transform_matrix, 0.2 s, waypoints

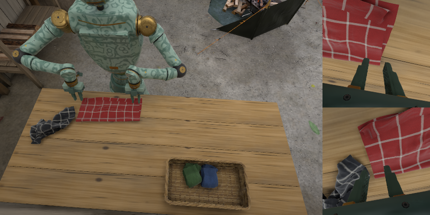R 408 -195 885, 28 0 -96, -1 100 0, 30. L 402 177 885, 33 0 -95, -1 100 0, 28. Base. Camera 988 364 1900, -48 -2 -88, -6 100 1
right matrix: -0.960 -0.010 0.280 0.408 -0.011 1.000 -0.001 -0.195 -0.280 -0.004 -0.960 0.885; gripper: 0.030
left matrix: -0.946 -0.006 0.325 0.402 -0.005 1.000 0.004 0.177 -0.325 0.002 -0.946 0.885; gripper: 0.028
base: 0.000 0.000 0.000

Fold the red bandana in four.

right matrix: -0.984 -0.010 0.179 0.405 -0.011 1.000 -0.001 -0.195 -0.179 -0.003 -0.984 0.880
left matrix: -0.974 0.000 0.227 0.400 -0.001 1.000 -0.004 0.176 -0.227 -0.004 -0.974 0.882
